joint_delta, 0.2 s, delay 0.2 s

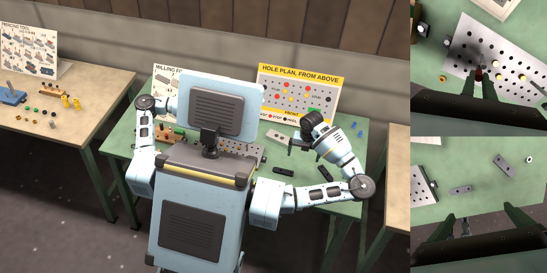R joints 137 73 -77 124 111 -110 56, 377 -342 183, -1 0 -100, 0 -100 0, 110. L joints 131 29 -92 113 -81 90 -83, 441 88 77, -1 1 -100, 24 -97 -1, 17. Torso joints 344. Base. Camera -763 -315 1468, 64 24 -73, 31 -95 -4

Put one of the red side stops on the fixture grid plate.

L496496498490493497494484 B500500500
